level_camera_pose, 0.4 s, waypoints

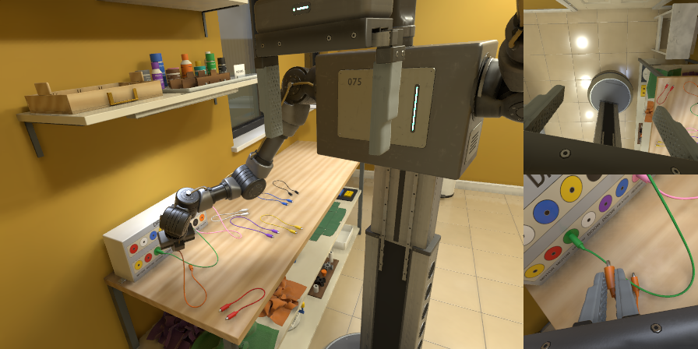R -352 605 881, -28 80 53, 89 1 45, 11. L 51 76 289, 0 100 0, -73 0 69, 110. Base. Camera 717, -3 38 93, 100 8 0
R412651470472580553589501545011 L513519322500600500427500569110 B500500500

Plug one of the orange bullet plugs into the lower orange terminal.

R422637491457581539567501574000
